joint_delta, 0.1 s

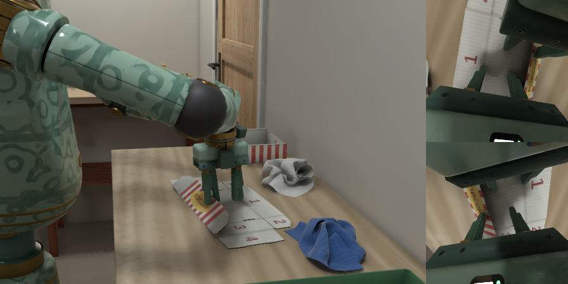R joints 71 18 -89 90 96 -100 10, 444 -43 38, 4 0 -100, 100 8 4, 53. L joints 49 18 -59 83 86 -89 -11, 476 17 17, 3 -42 -91, -100 -7 0, 47. Torso joints 389. Base. Camera 144 -1097 443, 25 94 -25, 97 -25 1

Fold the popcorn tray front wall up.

R498499501492488506494498 L494493497485490509489500 B500500500
